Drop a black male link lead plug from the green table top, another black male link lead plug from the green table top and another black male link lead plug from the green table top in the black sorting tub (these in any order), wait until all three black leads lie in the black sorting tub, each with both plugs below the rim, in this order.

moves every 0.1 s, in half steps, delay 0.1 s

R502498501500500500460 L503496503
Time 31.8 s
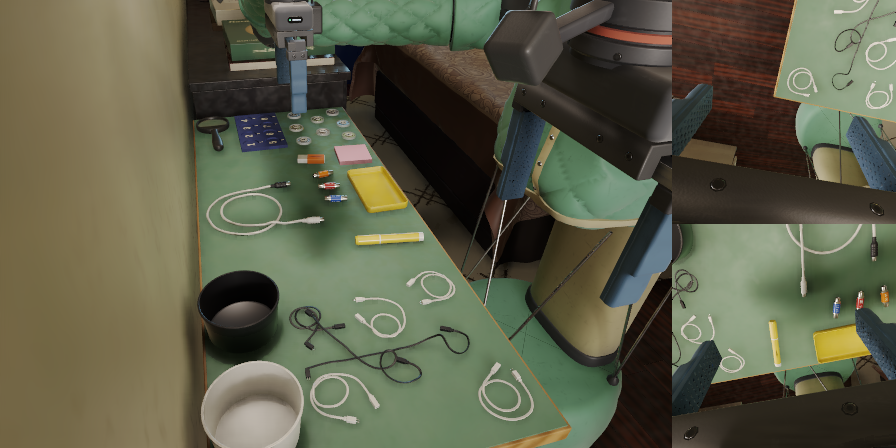C536 R485563419500600500474500596110e469561531 L541550318500600500473500596110e644550271

R504504493500504500460e499492492
R505514475500512500460e499474486 L500496503
R510528451500522500460e498450477 Le493502499
R514544425499532502460e500426460
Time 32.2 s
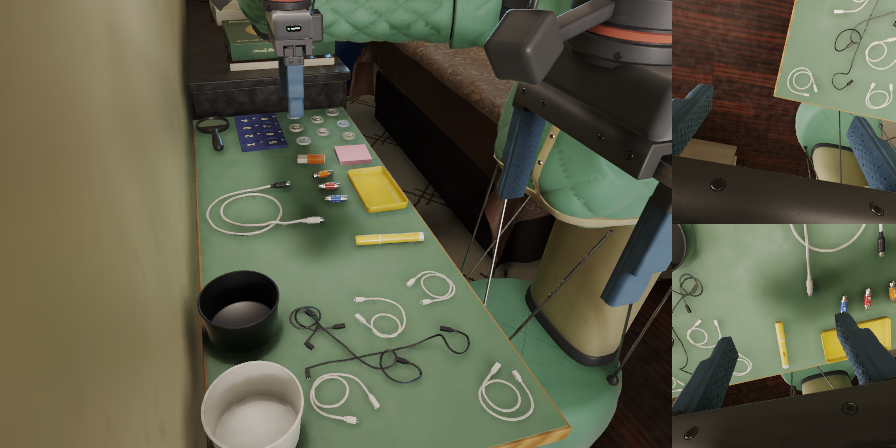C536 R486565414500600501480500598070e469558530 L541550318500600500473500596110e644550271

R515554408499540502460e503414444
R514556399497544500475e504440424
R516558401498544499500e504488406
R516562401498544499500e504522399 L502498504
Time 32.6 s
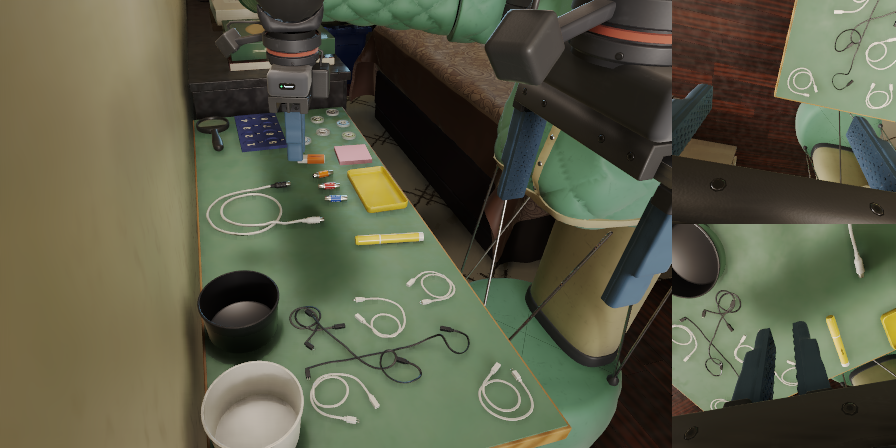C536 R489579392500600501513499599016e470542515 L541550318500600500473500596110e643550271

R517562399497544500500e508528394
R517560399499544502500
R517562399499544502500
R517564399499544502500
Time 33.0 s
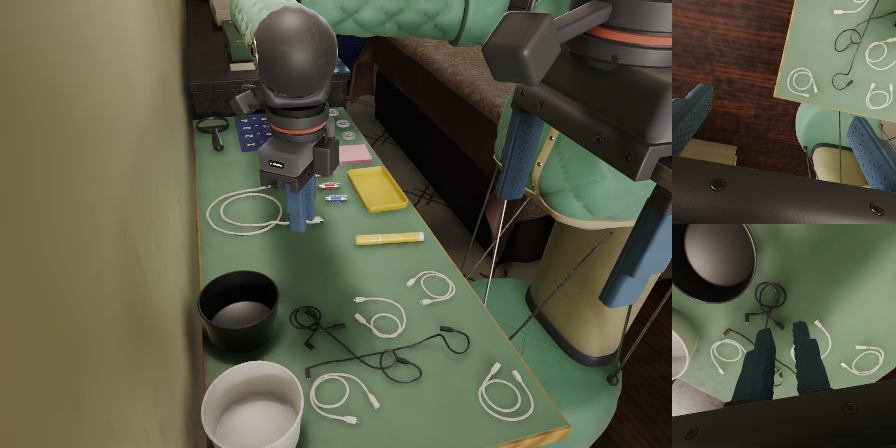C536 R492593370500600501544499590016e472547494 L541550318500600500473500596110e643550271

R516568416497536500500 L502496504
R512574439497526500500
R507582467499516502500e512548461
R503586487499508502500e509558477 Le499500502
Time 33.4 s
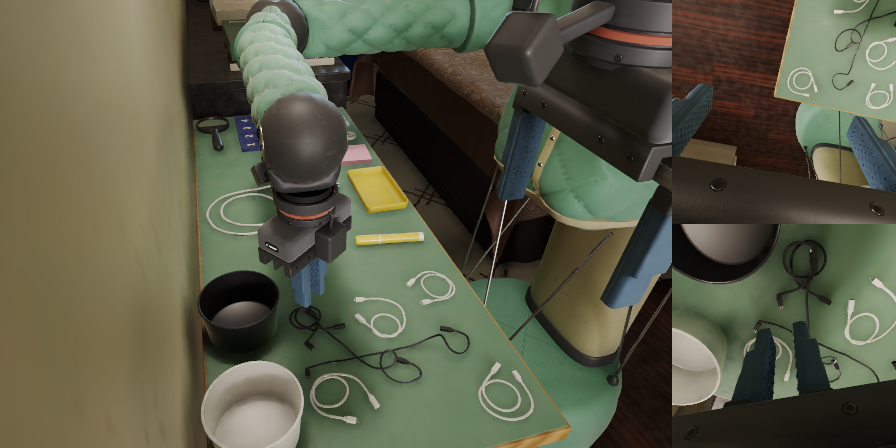C536 R494607357501600501561499579016e475554482 L541550318500600500474500596110e643550271

R503572497e506566490
R502562501
R500532500 L500494503
hold
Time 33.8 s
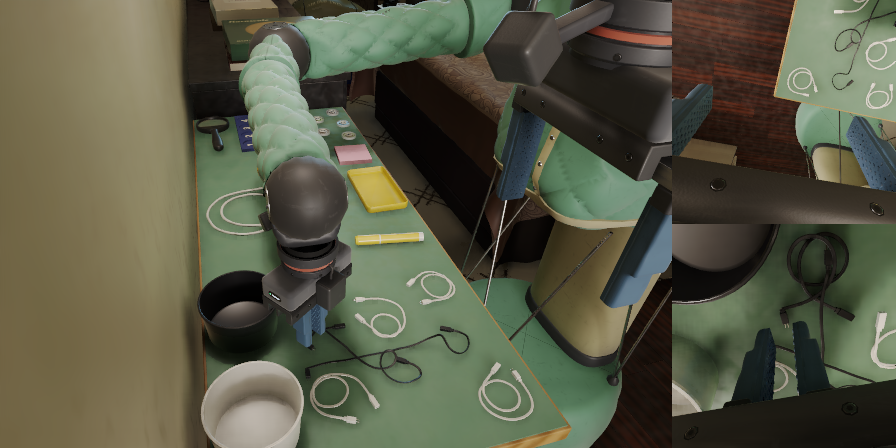C536 R494623355500600500562499578016e476566480 L541550318500600500473500596110e643550271

R502500501
hold
hold
hold
R503494503
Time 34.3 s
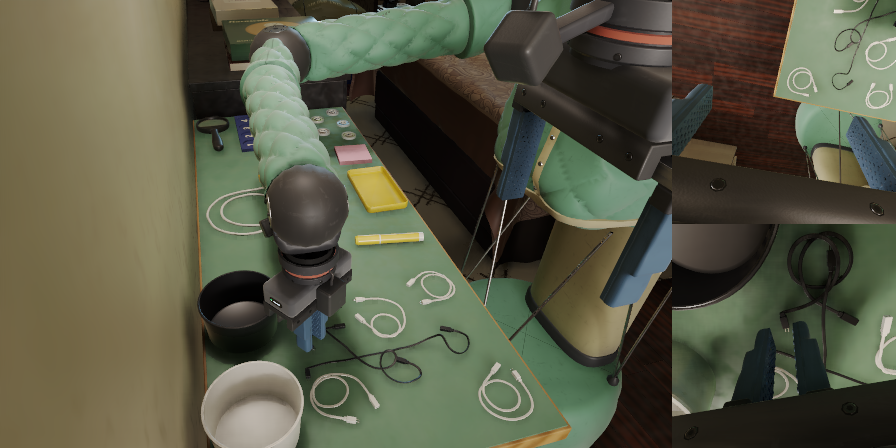C536 R494623355500600500562500578016e476566480 L541550319500600500473500596110e643550271

R503492505
hold
hold
hold
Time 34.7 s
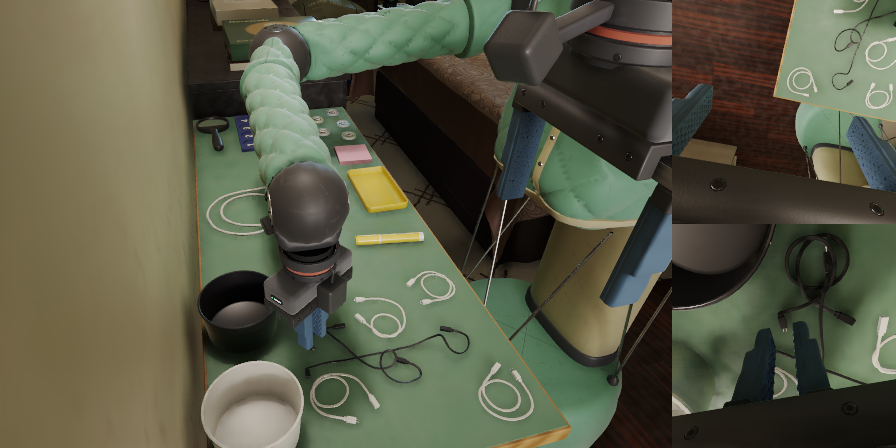C536 R495623356500600500562500578016e476566481 L541550319500600500473500596110e643550271

R502506501
R502514501
R502516501
R502514501
R502510501
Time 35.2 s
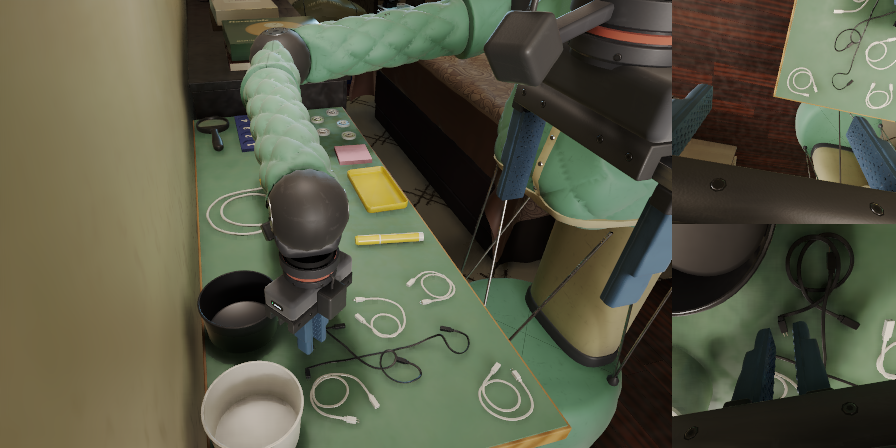C536 R495626356500600500562500578016e476568481 L541550318500600500473500596110e643550271

R500506503
R500502503
hold
R502496501499500502484
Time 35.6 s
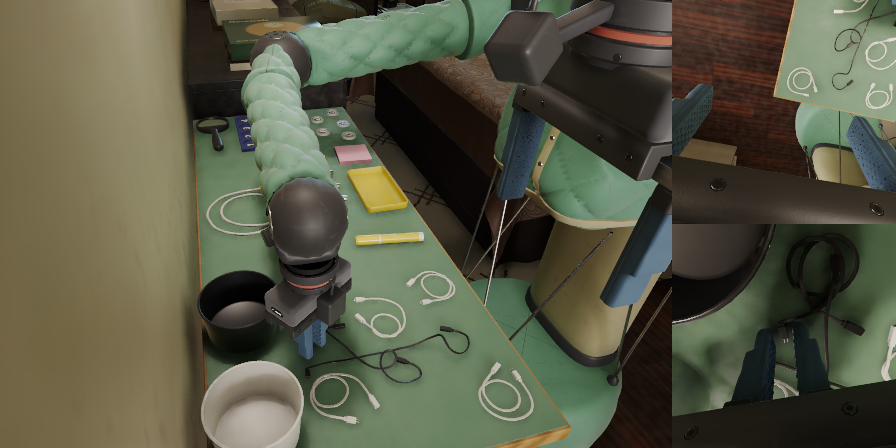C536 R495628356500600500562500578016e476569481 L541550319500600500473500596110e643550271

R502496501
hold
hold
hold
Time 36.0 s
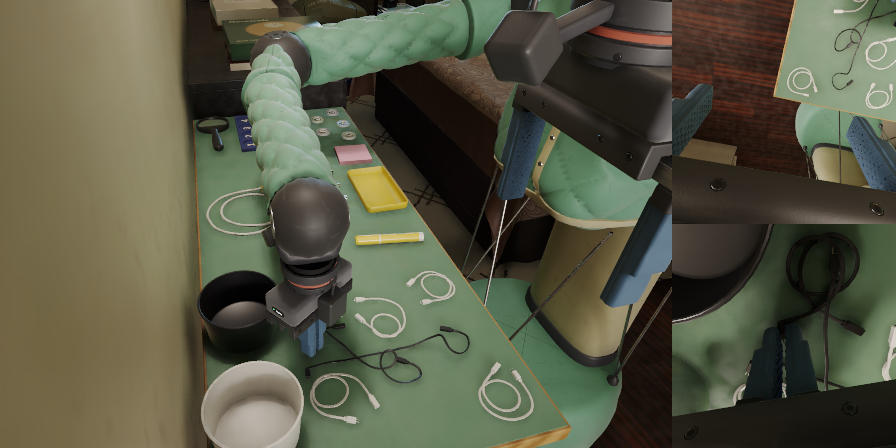C536 R495628356500600500562500578005e476569481 L541550319500600500473500596110e643550271

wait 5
R502488504
R500474506
R497454519501498498500
R496436533501496498500e492470519
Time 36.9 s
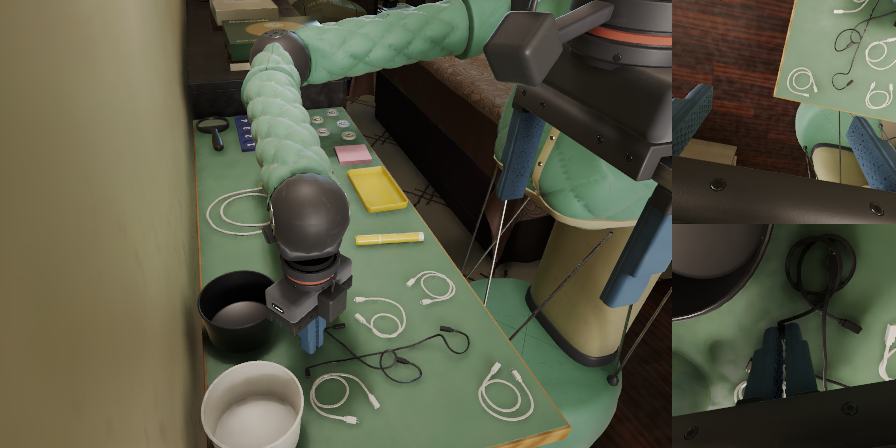C536 R495626356500600500562501578005e476568481 L541550318500600500473500596110e643550271

R491422550498492499500e486460538
R485410564500490500500
R485408571501488498500
R486404569500486500500
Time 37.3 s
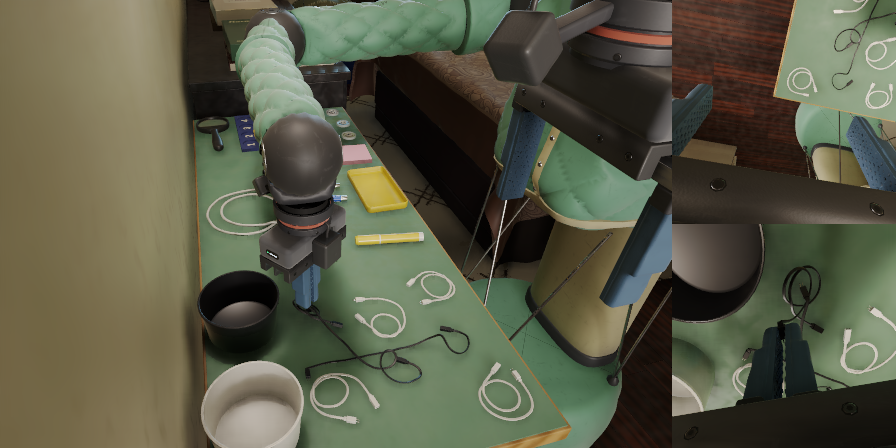C536 R492611365500600500558500581005e473559491 L541550319500600500473500596110e643550271

R488408558500486500500
R488406539501484498500
R486408517503484500500e503454497
R481410497502484501500e506450484
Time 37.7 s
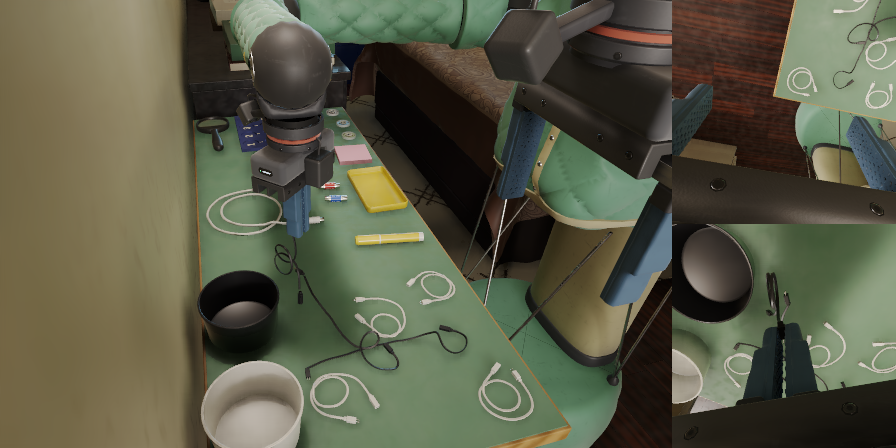C536 R489591377500600499549500587005e471550501 L541550319500600500473500596110e643550271

R479418485500486500500 L502496501
R471426478500486500500
R465448473500488500500
R460464466499488502500
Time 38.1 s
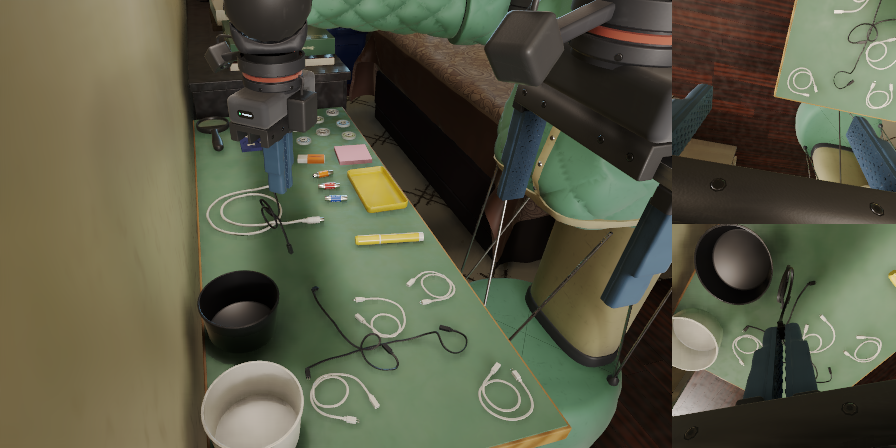C536 R483572374501600500538499592005e472539496 L541550318500600500474500596110e643550271

R461484469499492502500
R466492472499494502500
R474496478 L502496504
R480496483
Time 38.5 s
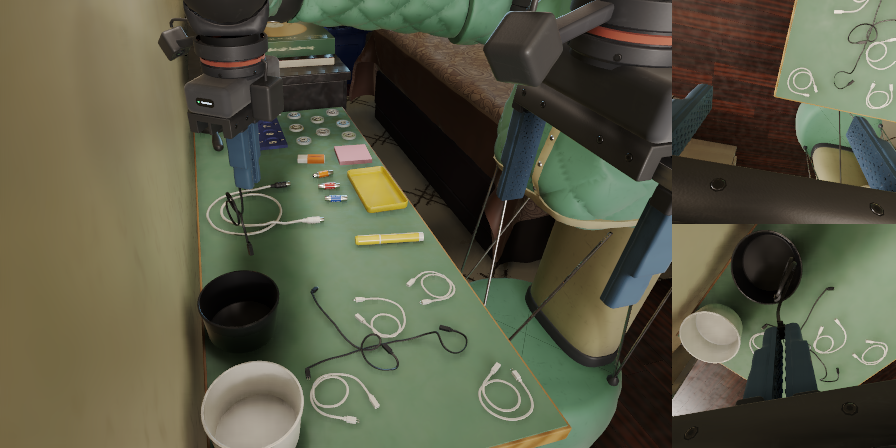C536 R475570367500600500533500594005e474538490 L541550318500600500473500596110e643550271

R488498490
R491498495
R496498499
hold
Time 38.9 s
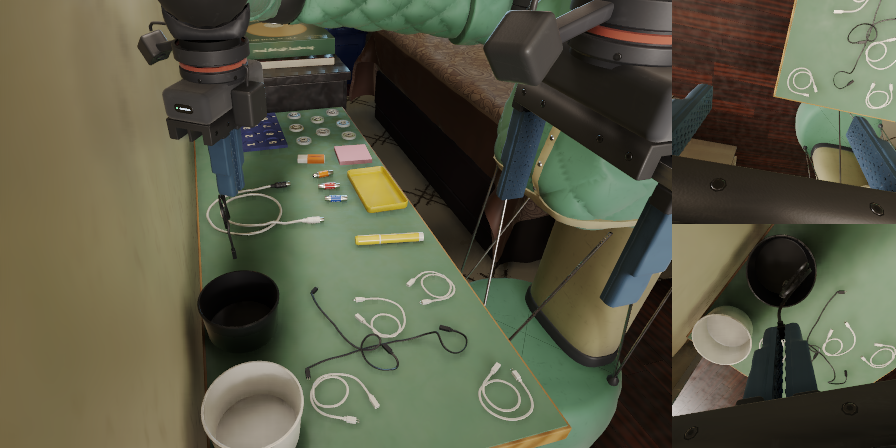C536 R472570364500600500533500594005e474538489 L541550318500600500473500596110e643550271

hold
hold
hold
hold
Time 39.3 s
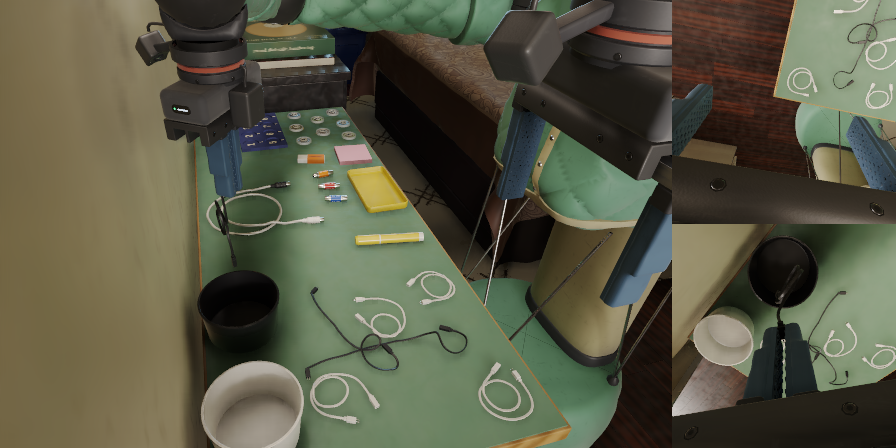C536 R472570364500600500533500594005e474538489 L541550318500600500473500596110e643550271

hold
hold
hold
hold
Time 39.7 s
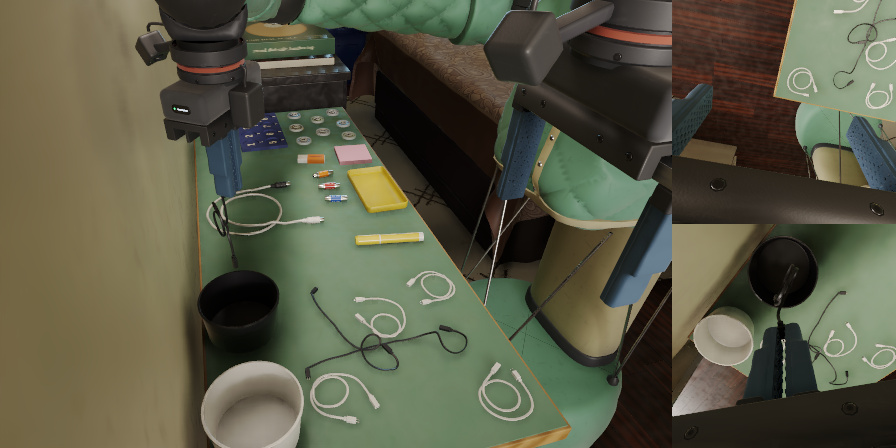C536 R472570364500600500533500594005e474538489 L541550318500600500473500596110e643550271

hold
hold
hold
hold
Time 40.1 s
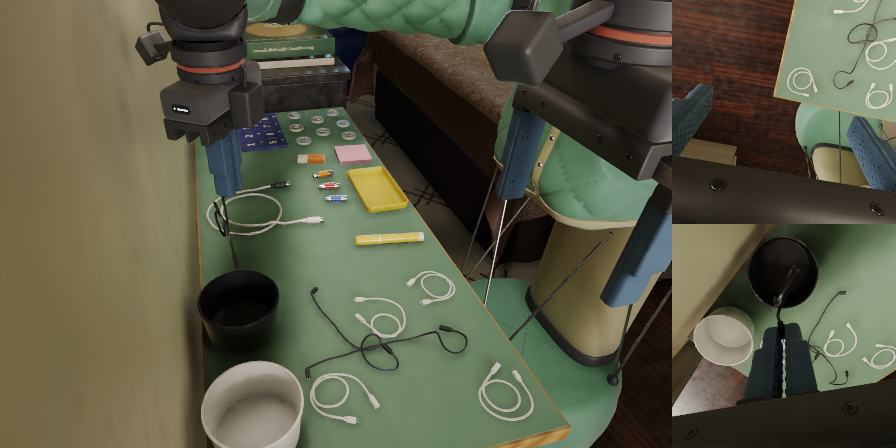C536 R472570364500600500533500594005e474538489 L541550318500600500473500596110e643550271

hold
R503498503
R503514503
R503536503e499520492
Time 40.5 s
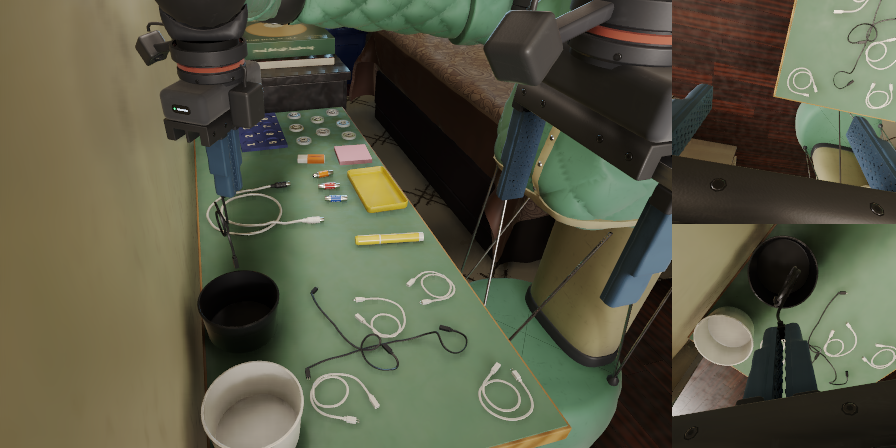C536 R472570364500600500533500594005e474538489 L541550318500600500473500596110e643550271

R503552503
R503560503
R503566503
R503564503
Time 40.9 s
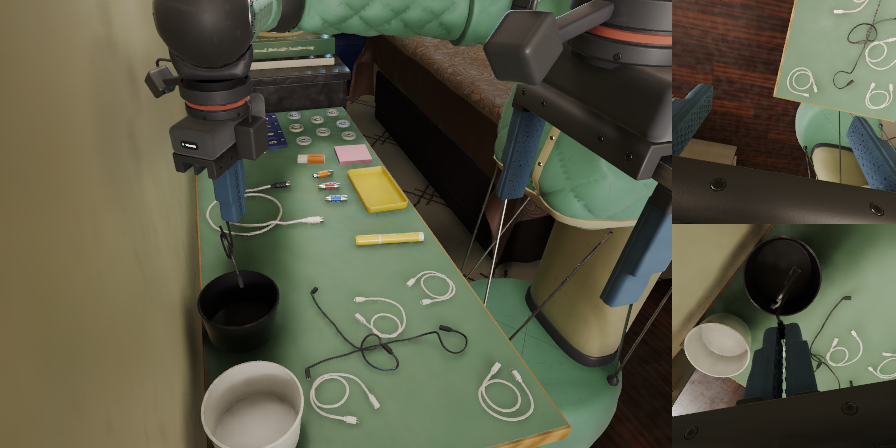C536 R472582364500600500533500594005e473545490 L541550319500600500473500596110e643550271

R504564498
R505564497500498500500e502536488
R505566494
R505562491
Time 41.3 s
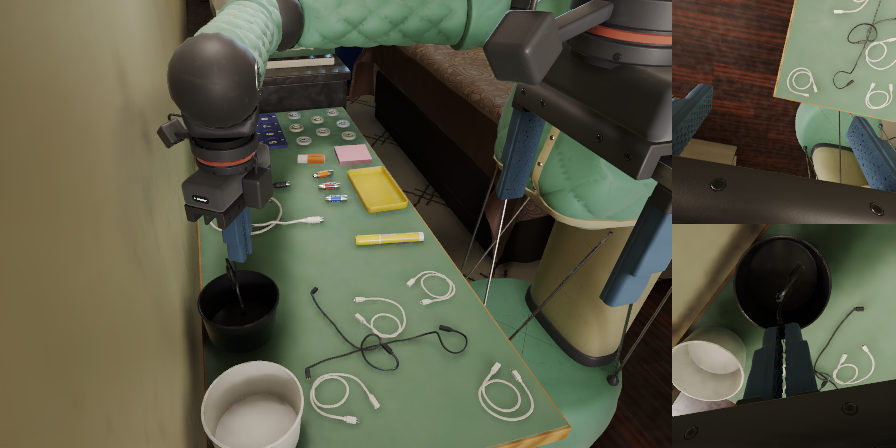C536 R473597363500600500532500595005e473553489 L541550318500600500473500596110e643550271

R505562494
R504564495
R503562497e505538488
R503564500e505538491
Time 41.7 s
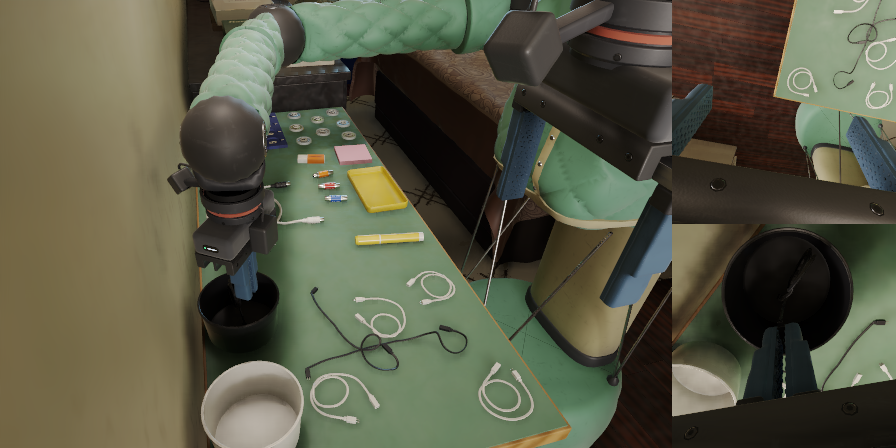C536 R474611361500600500532500595005e473561488 L541550319500600500473500596110e643550271

R502554501e505532488
R502544501
R502524501
R502506501
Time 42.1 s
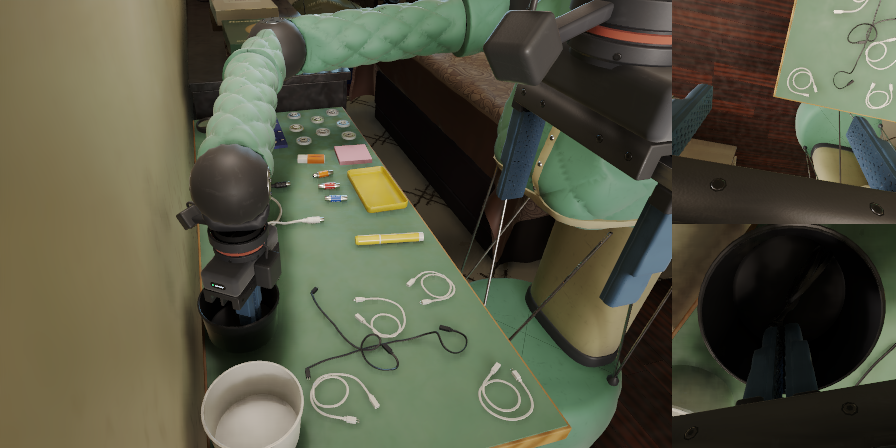C536 R474623361500600500532500595005e474565488 L541550318500600500473500596110e643550271

hold
hold
hold
R500496503500500500514
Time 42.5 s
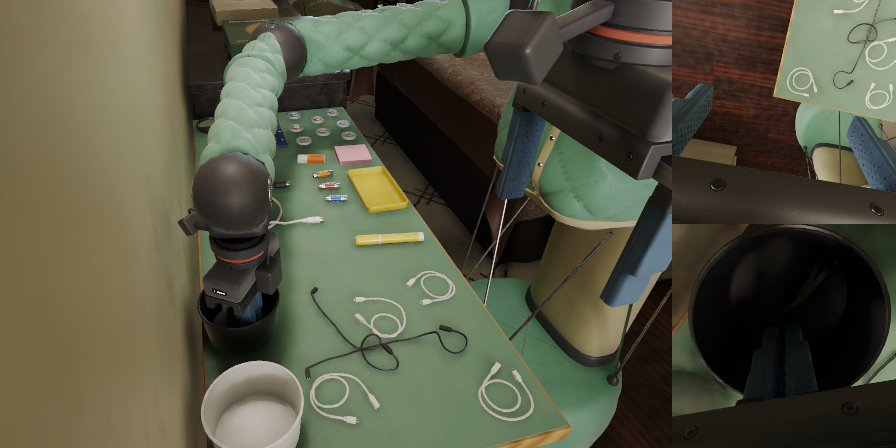C536 R474623361500600500532500595005e474565488 L541550319500600500473500596110e643550271

R500496503500500500511
hold
hold
hold
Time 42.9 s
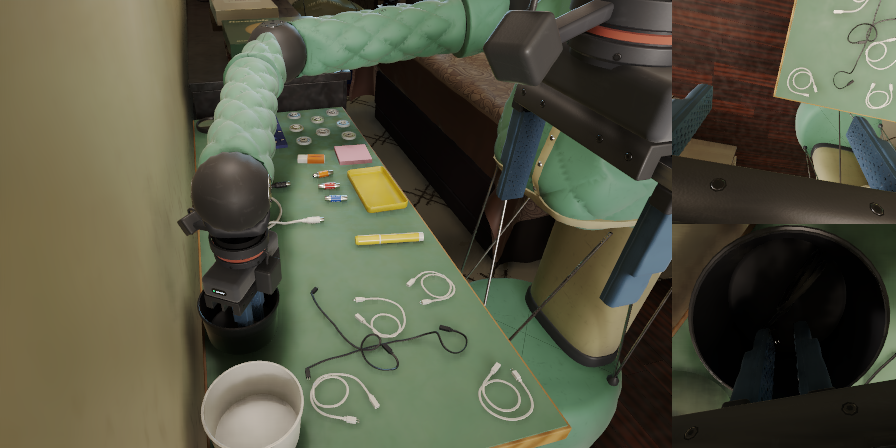C536 R474623361500600500532500595016e474565488 L541550318500600500473500596110e643550271

hold
hold
hold
hold
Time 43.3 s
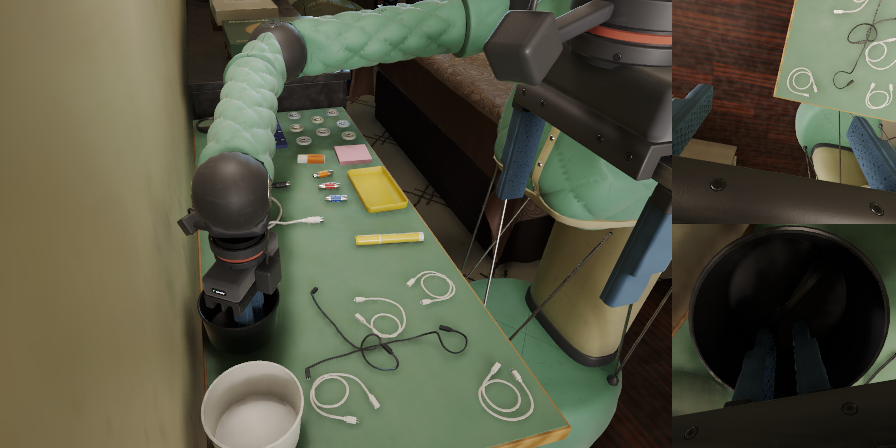C536 R474623361500600500532500595016e474565488 L541550318500600500473500596110e643550271

hold
R502494501
R502478501
R502458501
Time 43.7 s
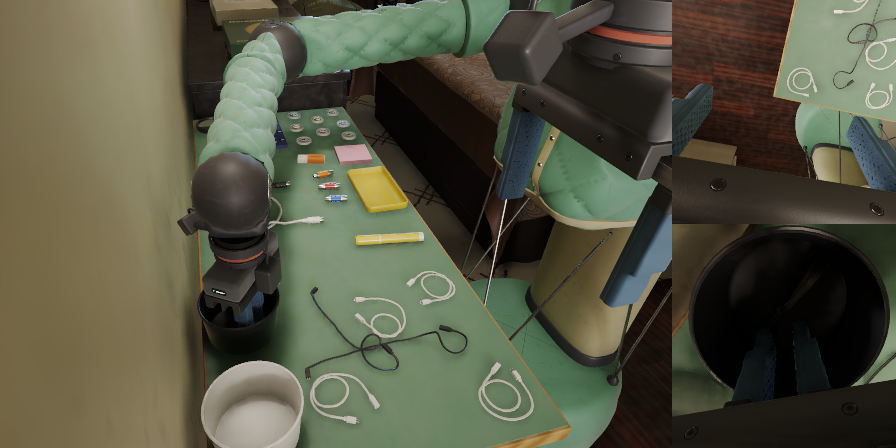C536 R474623361500600500532500595016e474565488 L541550319500600500473500596110e643550271

R502432501
R503416505500496500500
R514422517500478500500e498464506
R525440529500458500500e496472515 Le498504499
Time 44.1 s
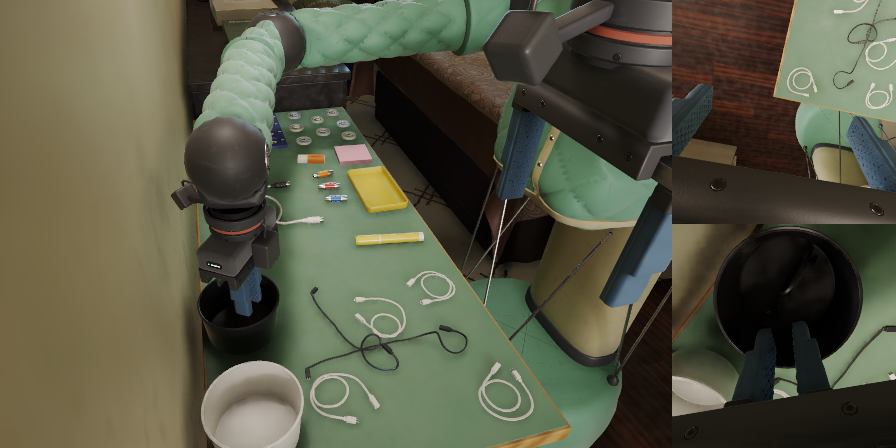C536 R474611361500600500531500595016e473560488 L541550318500600500473500596110e643550271

R533466536500444500500e495488522
R536484535500438500500
R537500539500436500500
R536500538498438499500
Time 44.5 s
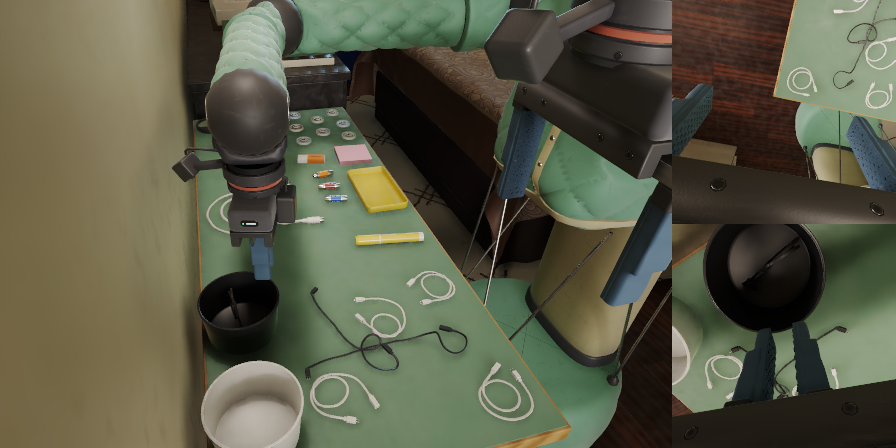C536 R480603368500600500494500600016e472555494 L541550319500600500473500596110e643550271

R536498538500438500500
R536498538500438500500e496504523
R537500539501436498500
R534504540501438498500
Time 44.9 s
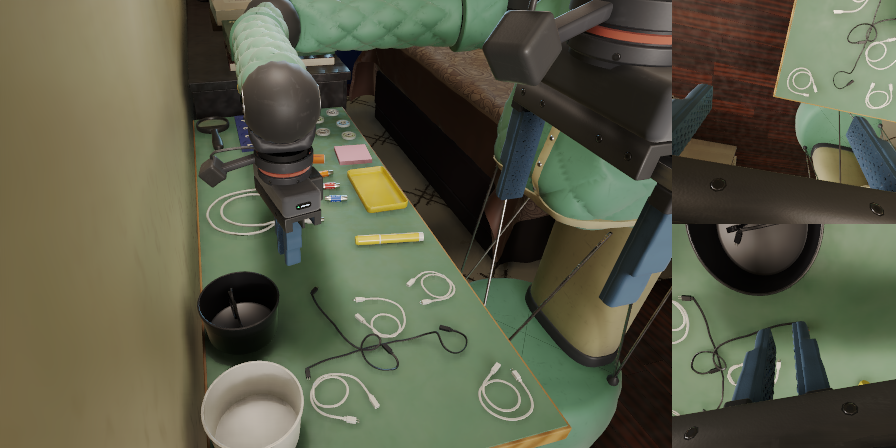C536 R488603377500600499444500583016e470556503 L541550318500600500473500596110e644550271

R534522534500444500500
R528544529500452500500
R517564520500470500500
R506572508e503542497
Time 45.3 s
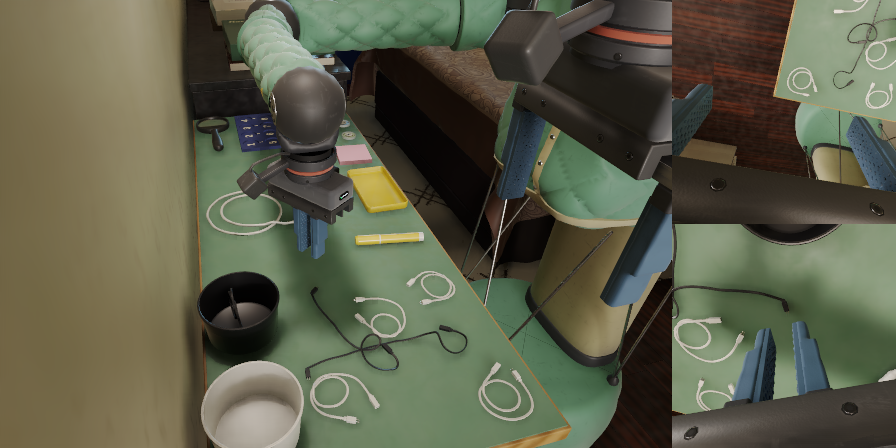C536 R494610383500600499417500556016e470562508 L541550319500600500473500596110e643550271

R503562503e502532494
R502544501
R502520501
R502504501
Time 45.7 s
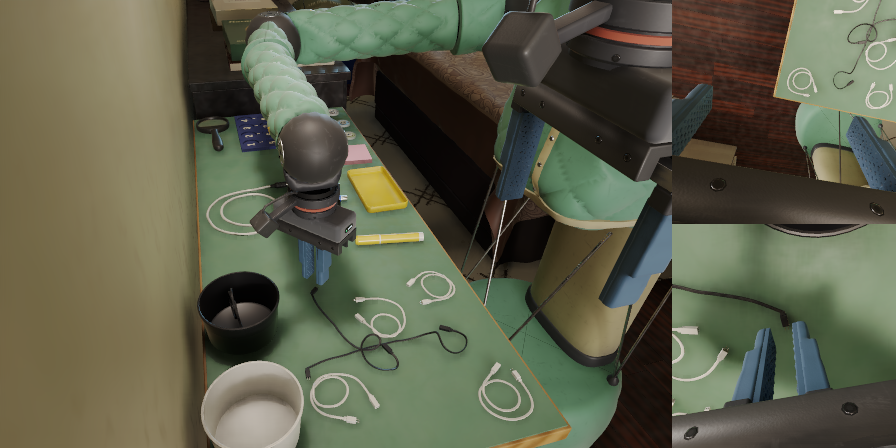C536 R495623384500600500416500554016e470567508 L541550318500600500473500596110e643550271

hold
hold
R500506503
R500514503
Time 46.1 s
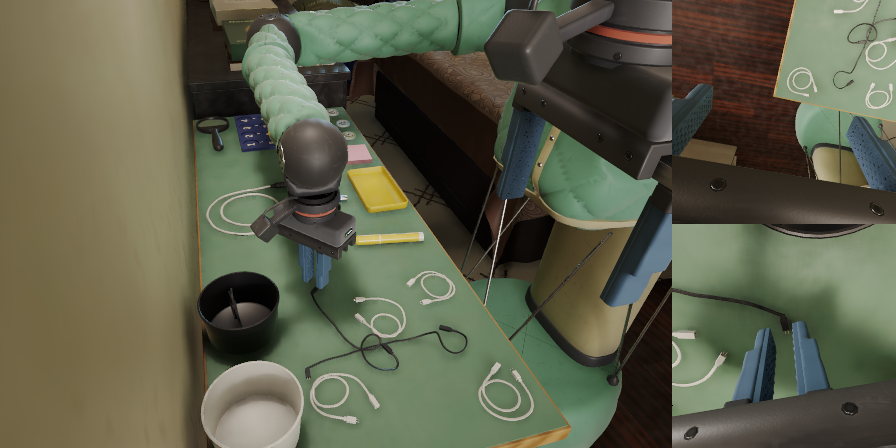C536 R495624384500600500416500554016e470567508 L541550318500600500473500596110e643550271

R500518503
R500516503
R502512504
R500506503
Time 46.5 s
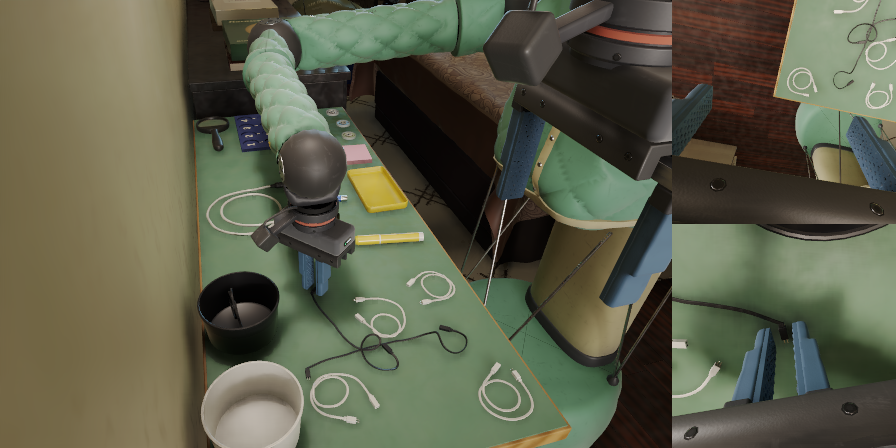C536 R495627384500600500416500554016e470569508 L541550318500600500473500596110e643550271

hold
R502498501
R503496503500500500484
hold
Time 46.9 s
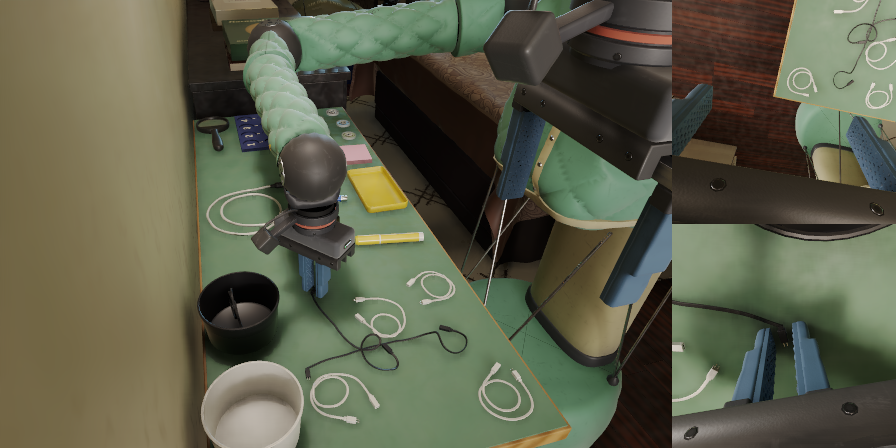C536 R495628384500600500416500554016e470570508 L541550318500600500473500596110e643550271

hold
hold
hold
hold
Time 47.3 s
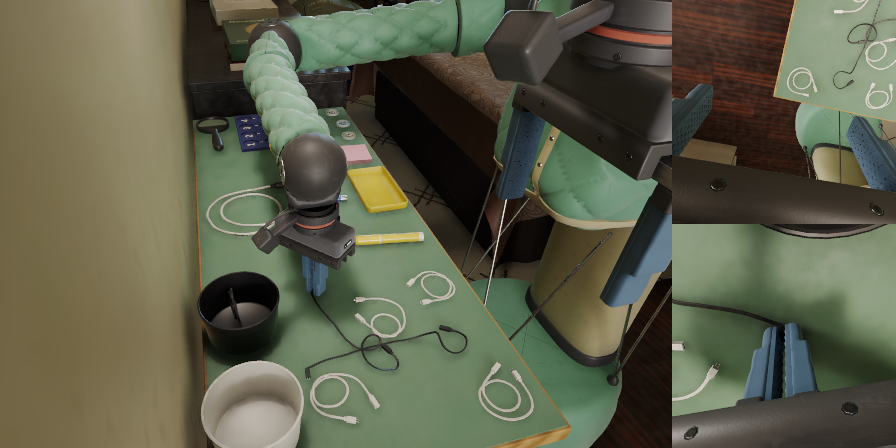C536 R495628384500600500416500554005e470570508 L541550319500600500473500596110e643550271

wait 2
R502486501502498501500
R503470497
R513444485
R525420471
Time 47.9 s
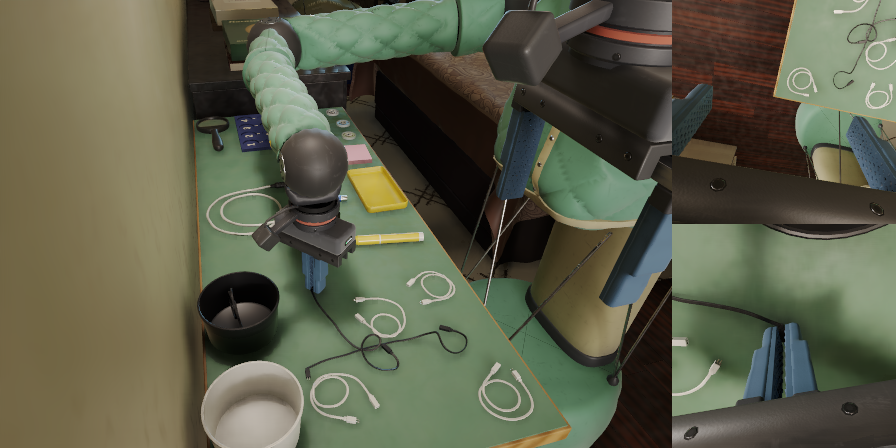C536 R495625384500600500416499554005e470568507 L541550319500600500473500596110e643550271

R538400456500502500500e506452440
R545390444500504500500e511442425 Le497498500
R553384435500504500500e517440415
R554386433e521446413
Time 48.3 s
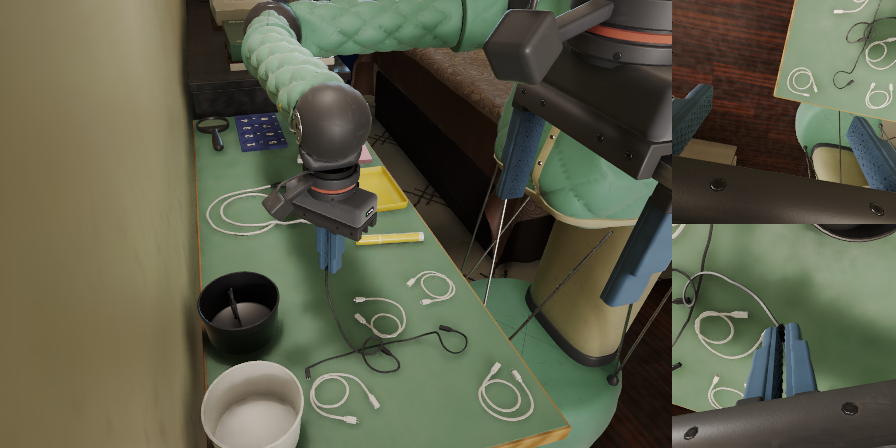C536 R503603373500600501417499555005e472554492 L541550318500600500473500596110e644550271

R549380439500504500500e524438419
R538382449500506500500e525438430
R519382469498506499500e521442450
R499384486498504499500e516438475
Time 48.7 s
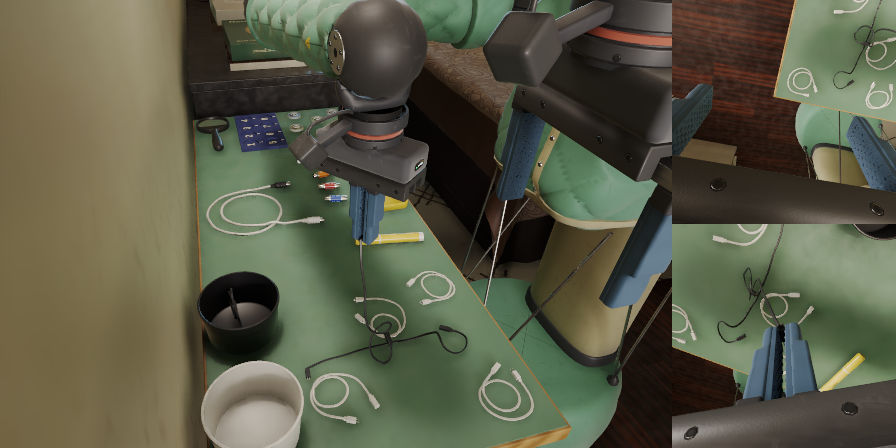C536 R512578360500600501418499558005e477539479 L541550318500600500474500596110e643550271

R476394501500504500500e515414497
R462406507500506500500e515416504
R447434513e505456512
R435458515499504502500
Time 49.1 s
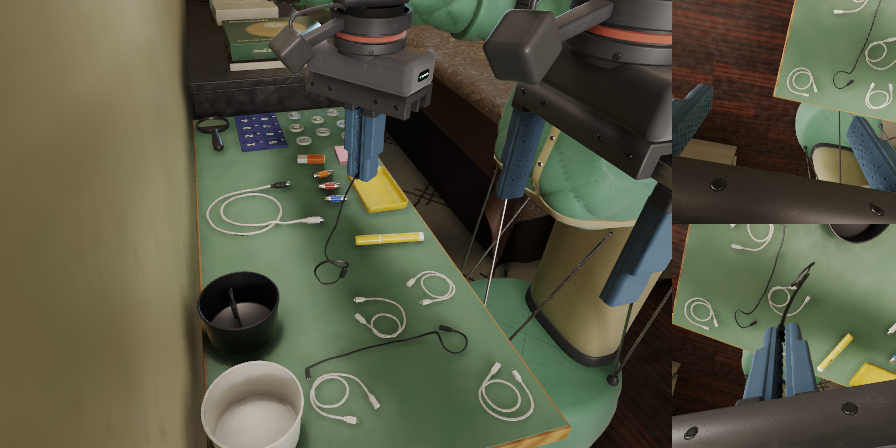C536 R506557360500600501421500561005e479524481 L542550319500600500473500596110e643549271

R424482519499504502500
R417492521500504500500
R419498521500504500500
R421496519
